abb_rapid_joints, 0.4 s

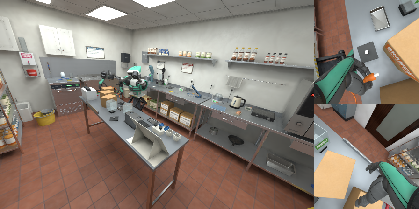R joints 110 34 -82 76 -95 95 -135, 569 -153 1151, -31 4 -95, 95 -6 -31, 90, tips 15 -6 124, 24 100 125, 6 99 125, -10 40 66, -21 39 60. L joints 140 7 -118 114 -57 58 13, 347 -86 1017, 22 -58 -78, 16 -77 62, 16, tips 15 -31 124, 23 -61 126, 5 -62 125, -10 -43 56, -22 -42 51. Torso joints 273. Base. Camera 1564 1535 1679, -77 -50 -38, -57 81 9
T_ROB_R: MoveAbsJ [109.6,34.3,-81.7,75.9,-95.3,94.9,-134.6], vmax, fine, tool0;
T_ROB_R: g_MoveTo 90.1;
T_ROB_R: Set_thumb [14.8,-5.7,124.5];
T_ROB_R: Set_index [24.0,99.7,125.1];
T_ROB_R: Set_middle [6.2,99.1,125.4];
T_ROB_R: Set_ring [-9.9,39.8,66.2];
T_ROB_R: Set_little [-21.4,38.9,59.6];
T_ROB_L: MoveAbsJ [139.9,6.9,-118.0,114.1,-57.0,57.9,12.6], vmax, fine, tool0;
T_ROB_L: g_MoveTo 15.6;
T_ROB_L: Set_thumb [15.4,-30.8,123.8];
T_ROB_L: Set_index [22.6,-61.2,125.5];
T_ROB_L: Set_middle [5.3,-61.6,124.9];
T_ROB_L: Set_ring [-10.4,-43.2,56.0];
T_ROB_L: Set_little [-22.0,-41.7,50.7];
Set_torso [273.4];
Set_base [0.0,0.0,0.0];

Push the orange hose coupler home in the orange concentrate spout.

T_ROB_R: MoveAbsJ [108.4,15.5,-81.9,57.0,-94.8,90.5,-149.5], vmax, fine, tool0;
T_ROB_R: g_MoveTo 89.6;
T_ROB_R: Set_thumb [15.0,-5.4,124.4];
T_ROB_R: Set_index [24.0,99.6,125.1];
T_ROB_R: Set_middle [6.1,99.0,125.3];
T_ROB_R: Set_ring [-10.0,39.8,66.4];
T_ROB_R: Set_little [-21.2,39.0,59.8];
T_ROB_L: MoveAbsJ [130.3,2.9,-118.5,111.8,-66.2,57.9,23.3], vmax, fine, tool0;
T_ROB_L: g_MoveTo 1.2;
T_ROB_L: Set_thumb [14.1,-48.7,117.8];
T_ROB_L: Set_index [21.9,-51.1,121.5];
T_ROB_L: Set_middle [5.8,-52.9,121.1];
T_ROB_L: Set_ring [-10.7,-42.7,55.5];
T_ROB_L: Set_little [-21.3,-40.8,51.2];
Set_base [0.1,0.1,0.0];
